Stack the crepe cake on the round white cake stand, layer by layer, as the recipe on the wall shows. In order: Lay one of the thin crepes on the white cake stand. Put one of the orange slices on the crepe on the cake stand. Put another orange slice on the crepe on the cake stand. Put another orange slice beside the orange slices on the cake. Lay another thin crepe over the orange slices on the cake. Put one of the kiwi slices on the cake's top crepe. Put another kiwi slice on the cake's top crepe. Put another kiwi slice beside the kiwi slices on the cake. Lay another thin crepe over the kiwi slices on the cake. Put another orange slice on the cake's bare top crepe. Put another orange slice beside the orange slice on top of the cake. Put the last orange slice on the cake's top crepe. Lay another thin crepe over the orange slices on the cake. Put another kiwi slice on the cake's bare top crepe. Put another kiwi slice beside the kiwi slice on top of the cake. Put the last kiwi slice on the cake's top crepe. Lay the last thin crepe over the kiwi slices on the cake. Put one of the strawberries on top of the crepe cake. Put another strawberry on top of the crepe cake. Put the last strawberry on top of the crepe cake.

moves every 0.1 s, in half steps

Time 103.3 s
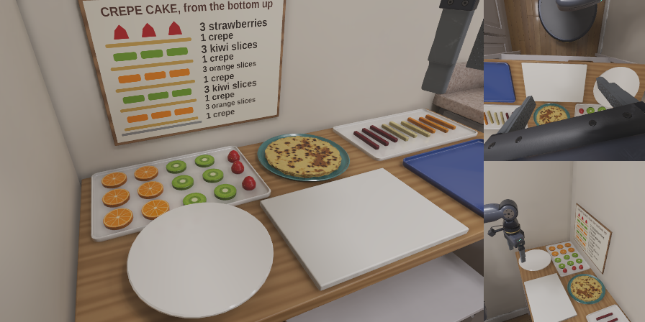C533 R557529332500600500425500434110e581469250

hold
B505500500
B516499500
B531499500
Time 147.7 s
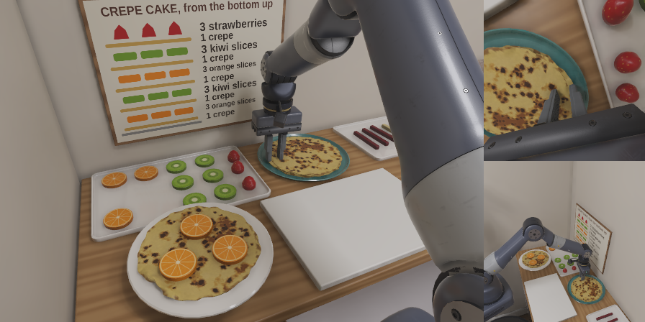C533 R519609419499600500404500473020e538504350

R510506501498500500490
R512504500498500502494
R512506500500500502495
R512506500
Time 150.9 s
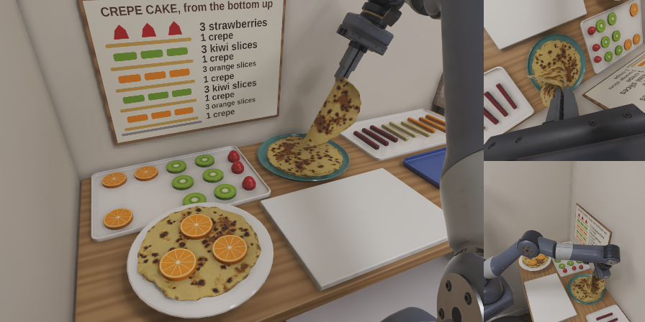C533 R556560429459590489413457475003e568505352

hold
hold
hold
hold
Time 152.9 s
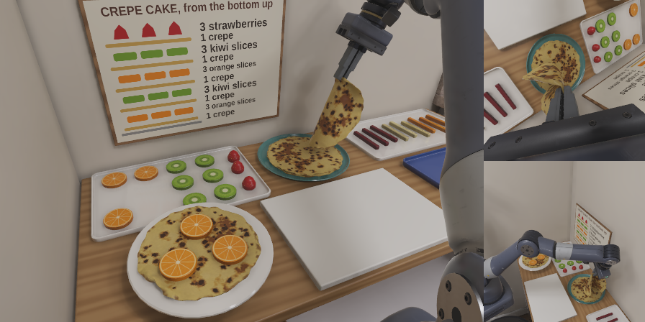C533 R555560429459590489413457475003e568505352

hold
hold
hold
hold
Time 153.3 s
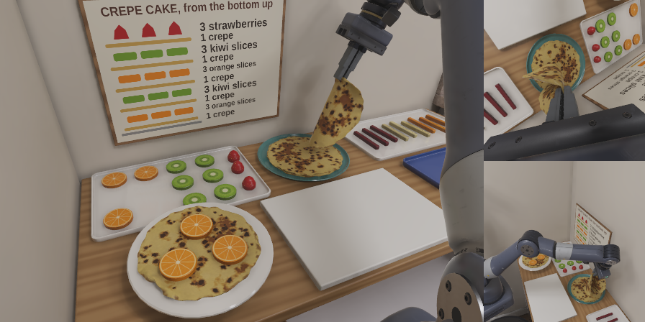C533 R555560429459590489413457475003e568505352

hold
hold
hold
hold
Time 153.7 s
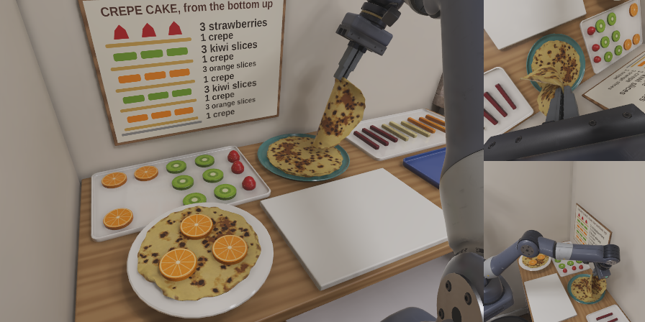C533 R555560429459590489413457475003e568505352

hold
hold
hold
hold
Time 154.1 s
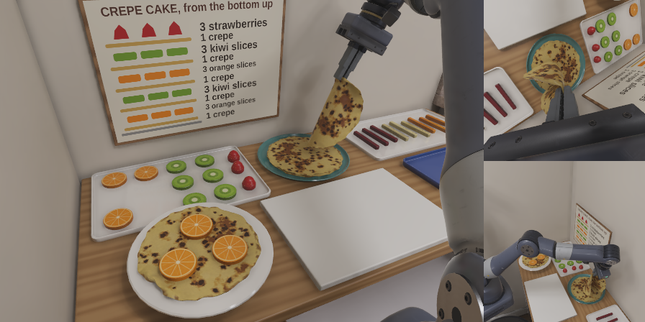C533 R555560429459590489413457475003e568505352

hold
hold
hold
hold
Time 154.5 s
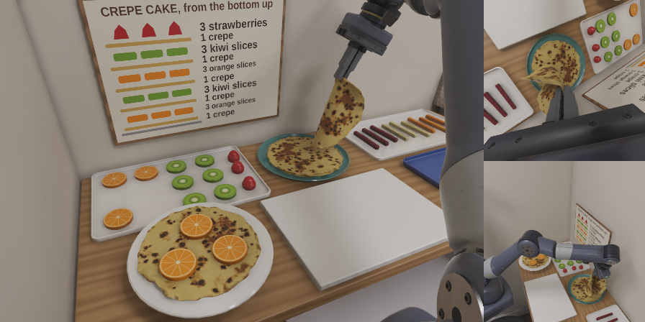C533 R555560429459590489413457475003e568505352

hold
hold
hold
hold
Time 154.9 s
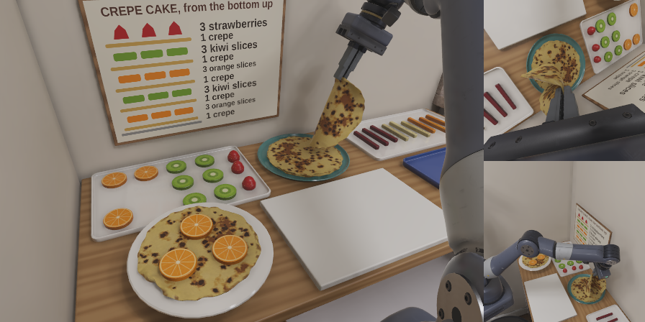C533 R555560429459590489413457475003e568505352

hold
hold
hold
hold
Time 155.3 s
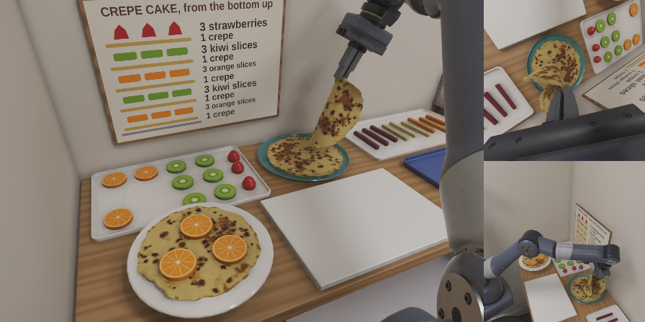C533 R555560429459590489413457475003e568505352

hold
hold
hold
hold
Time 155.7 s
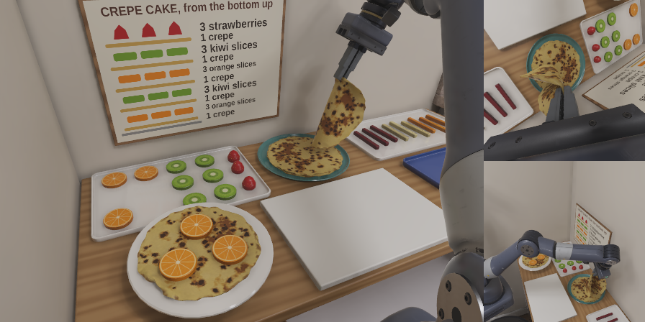C533 R555560429459590489413457475003e568505352

R485496480500492500500
R470494460500484500500
R463492451500480500500
R462492447500480500500
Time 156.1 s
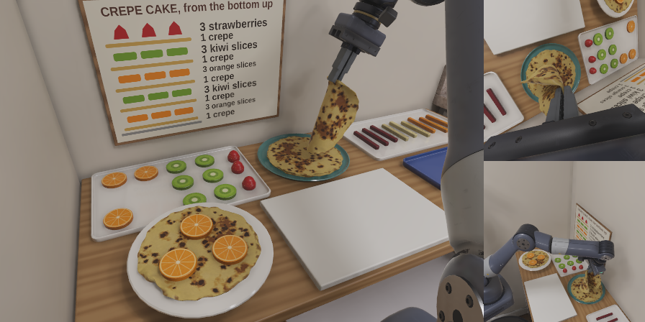C533 R549559421460590484417457465003e564499347

R462492447500478500500
R460492445500478500500
R458492443500476500500
R457492439500476500500
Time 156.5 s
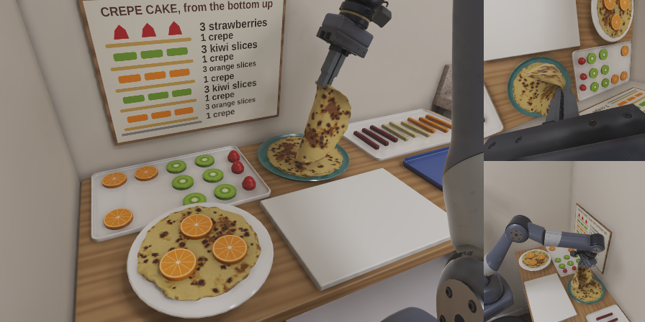C533 R542558411463591479422458453003e560491340

R455492436500474500500
R452490434500474500500
R450490432500472500500
R448492430500472500500
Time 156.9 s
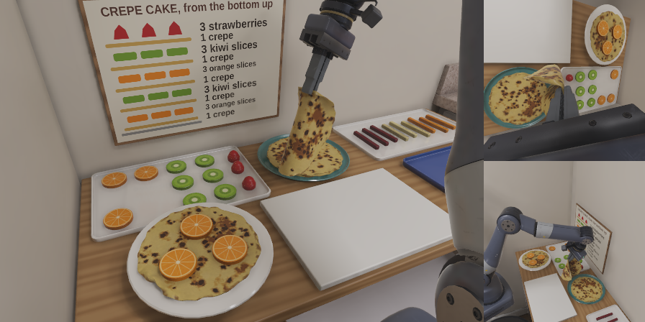C533 R530557395469591471435458437003e554484330

R445498427500476500500
R443506427498480500500
R446516431
R449522434500496500500
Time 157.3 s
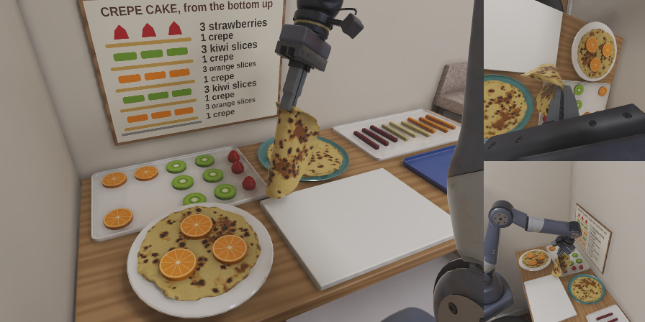C533 R519558381473591467443458430003e550479320

R451520436
R451516440
R454510444
R456506446
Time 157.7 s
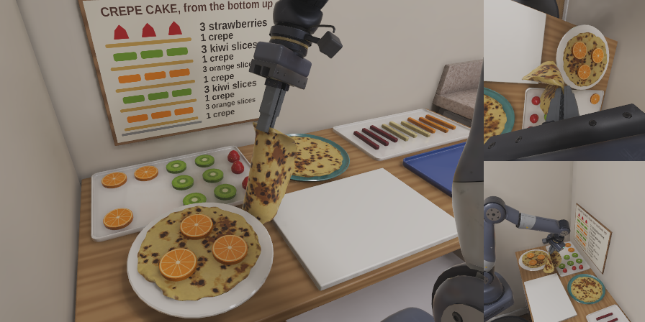C533 R507563366473591468443458430003e547475312

R456504447
R458504447
R458506447
R459510449
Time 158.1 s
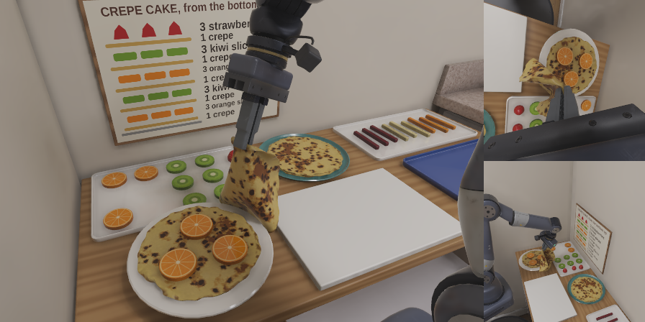C533 R497564354473591468443458430003e546473305

R459518451498500502500
R461526453495500505500
R463532455495500505500
R466536456496500503500
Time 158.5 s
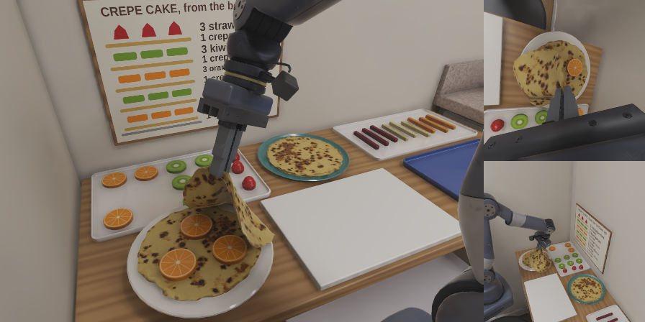C533 R489570344471589465444455431003e544473303

R468536460504500497500
R471536464511500492500
R475534467514500488500
R478532471516500488500
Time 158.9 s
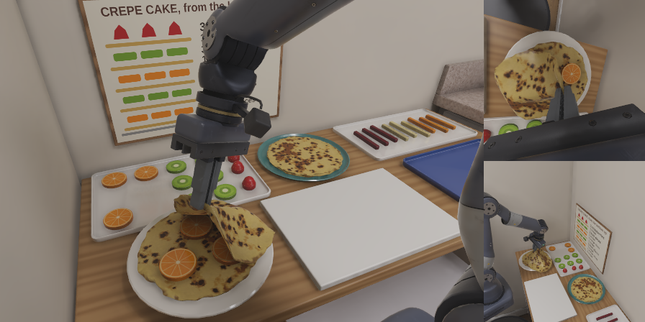C533 R482579336478594473441465427003e540473301

R481528476516500488500
R483528478516500488500
R483526480516500486500
R485526480518500485500
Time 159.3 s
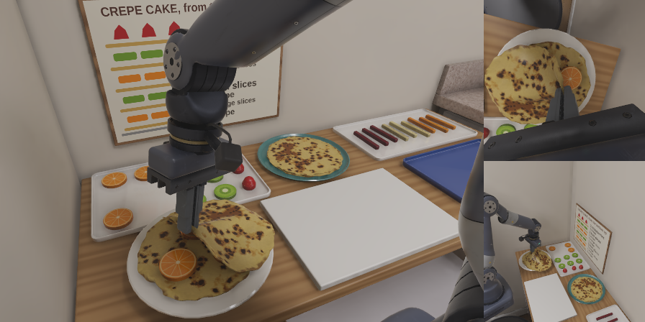C533 R479584331486598483438478424003e537473298

R485524480518500485500
R485522480516500488500
R485522482514500488500
R485520482513500490500
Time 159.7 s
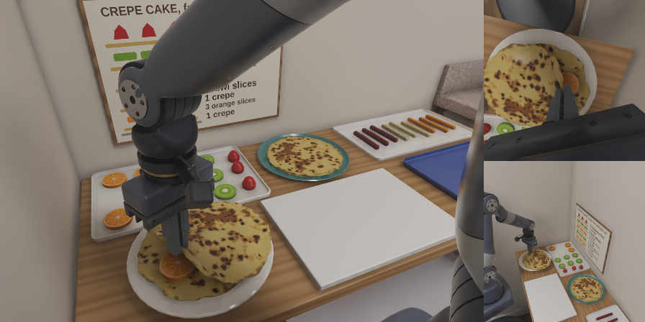C533 R475590326498600497437496423003e531474296

R485518482511500492500
R487516482511500490500
R488514484511500490500
R490514487509500493500
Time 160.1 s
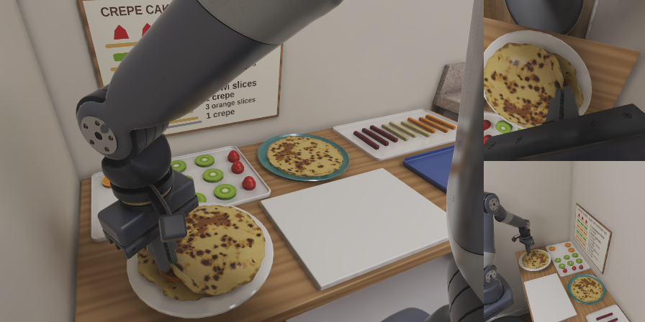C533 R472594323504600505437506423003e526476295

R495508493
R500502498502500500532
R502498500
hold
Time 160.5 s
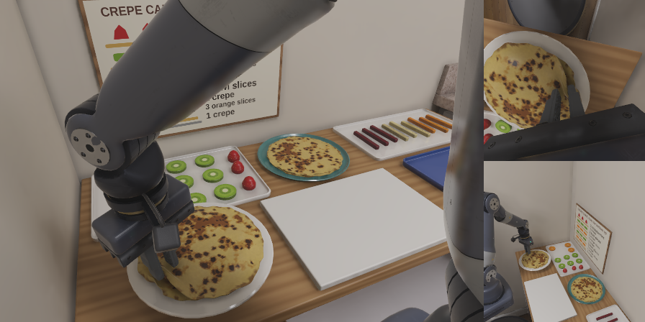C533 R471595322505600507437509423016e524477294

hold
hold
hold
hold
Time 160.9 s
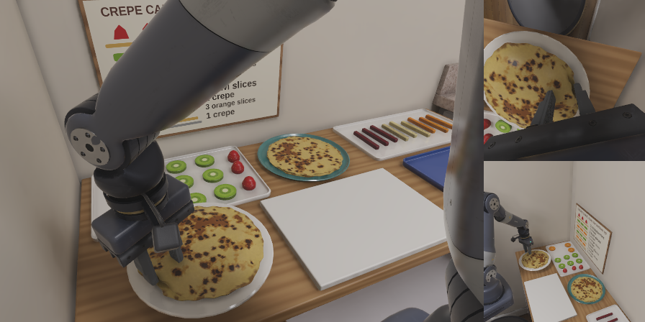C533 R471595322505600507437509423035e524477294

hold
hold
R502500502
R505500503
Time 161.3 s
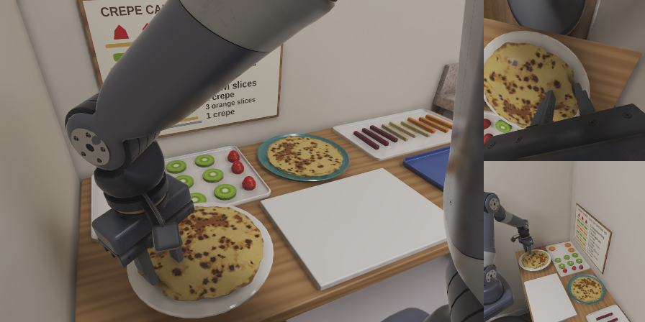C533 R471595322505600507437509423035e524477295

hold
hold
hold
R502482516
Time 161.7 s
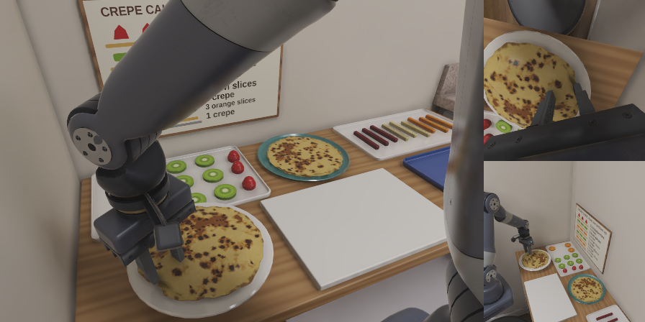C533 R471594322505600507437509423035e524477295

R499468535498500500529
R497472563
R494488588498502500500
R494498600498502502500
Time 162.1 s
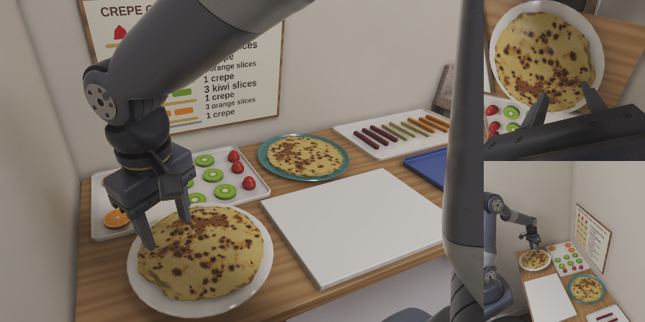C533 R470590335505600506437508423058e524477299

R492500604498500502500
R494498604498500502500
R494500602498502502500
R494502600498502502500
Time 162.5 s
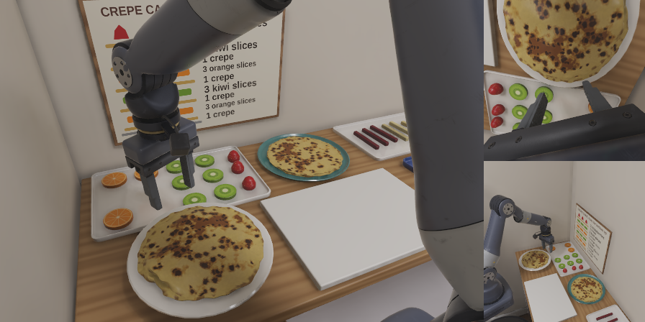C533 R468590360503600503436505424064e520483311

R492506602
R494518602498500502500
R495530596498502502500
R494536588499502504500
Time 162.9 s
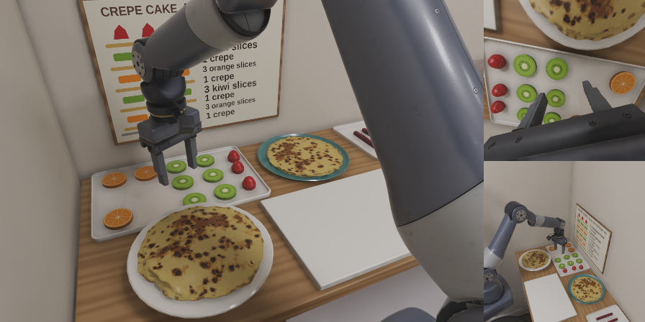C533 R466594380502600502435503424064e515492325

R495534579
R496530561500500502500
R497526539498502502500
R500516518
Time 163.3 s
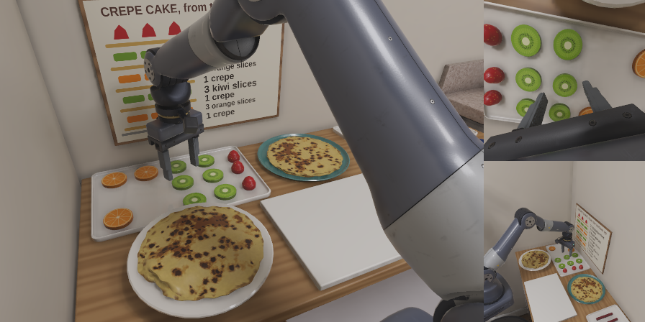C533 R465602394500600500434500425064e512503335

R501504504
hold
hold
hold
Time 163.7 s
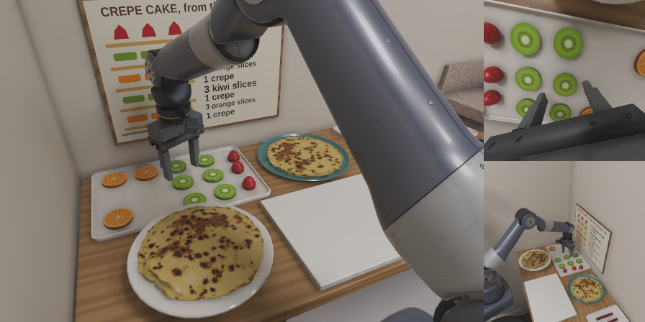C533 R464602394500600500434500425064e512503336

hold
hold
R502498498
hold
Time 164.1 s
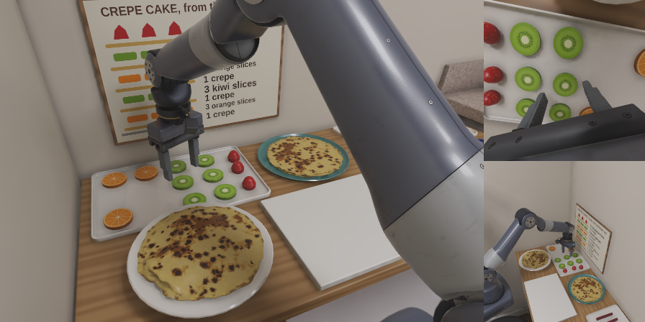C533 R464602394500600500434500425064e512503336

hold
R500508498
R500518498
R502528498
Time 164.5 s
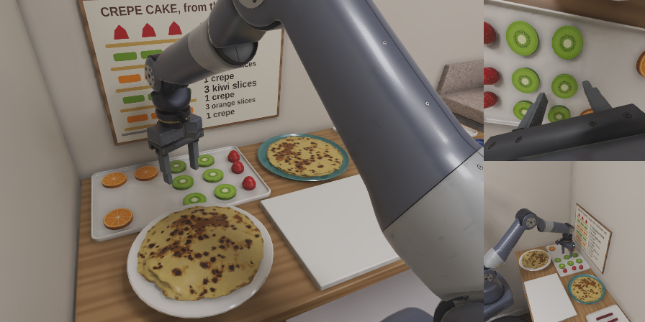C533 R464605394500600500434500425064e512504336

R502532498
R502526498
R502514498
R502504500
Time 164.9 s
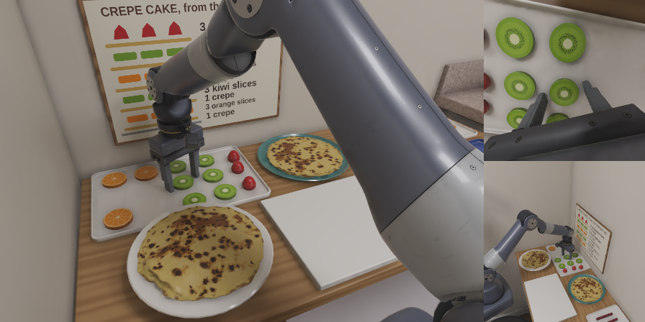C533 R464610394500600500434500425064e510506338

hold
hold
R502498498500500500483
hold
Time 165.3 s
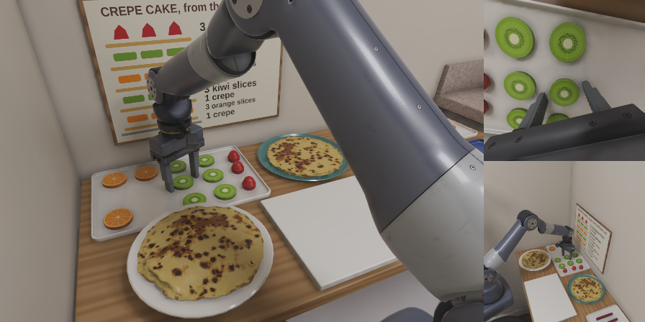C533 R464610394500600500434500425058e510506338

hold
R502500500
R502500500500500500493
hold
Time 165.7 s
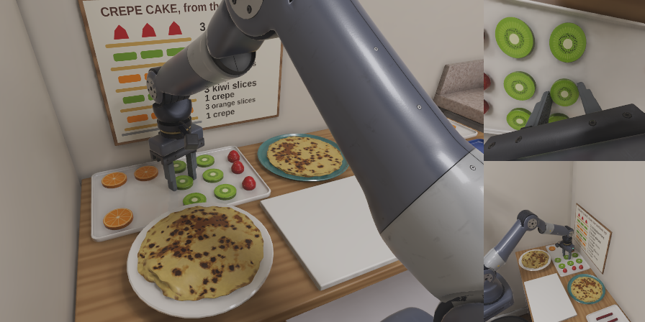C533 R464610394500600500434500425046e510507338

hold
hold
hold
hold
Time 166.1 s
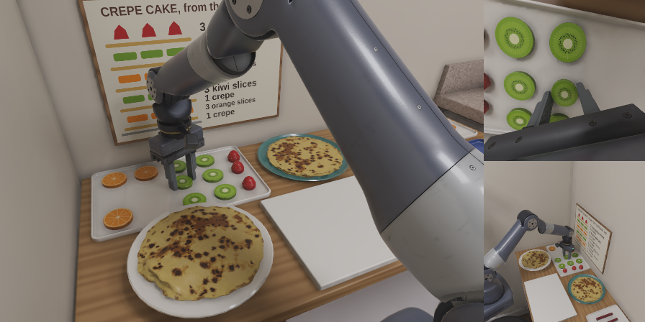C533 R464610394500600500434500425043e510507338

hold
hold
hold
hold
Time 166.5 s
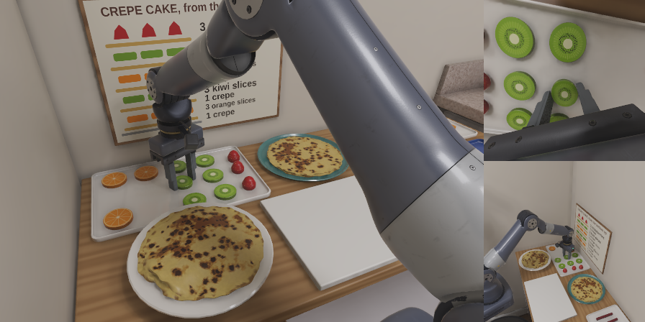C533 R464610394500600500434500425043e510507338

R502496500
R502490500
hold
hold
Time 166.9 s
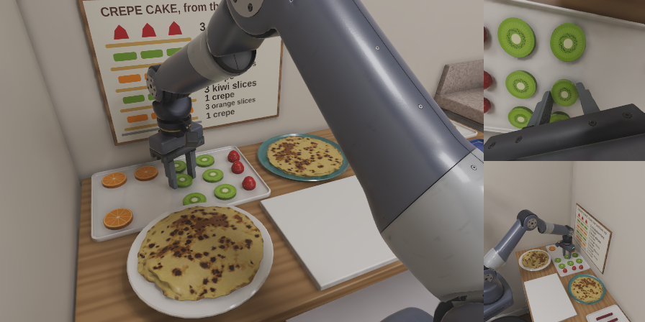C533 R464609394500600500434500425043e511506338

hold
hold
hold
hold
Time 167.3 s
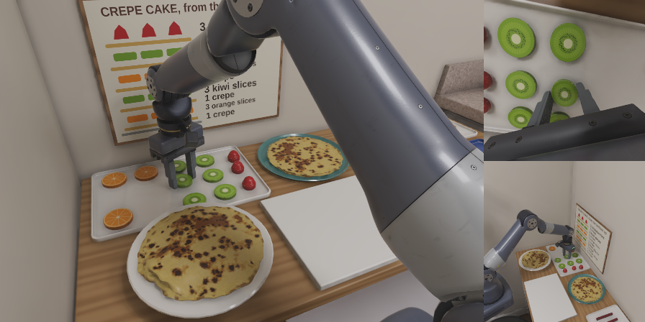C533 R464609394500600500434500425043e511506338

hold
hold
R502484500
R502468500
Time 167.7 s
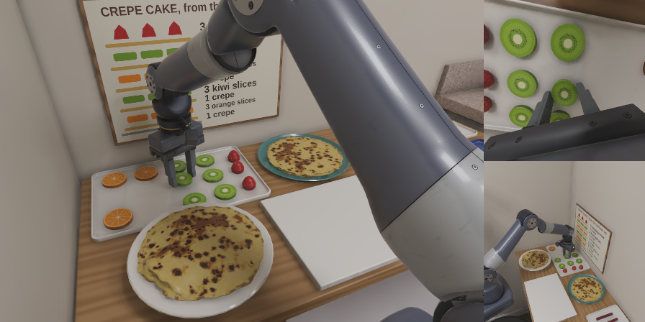C533 R464608394500600500434500425043e511506337

R502456498
R502456498
R502470498
R502488500
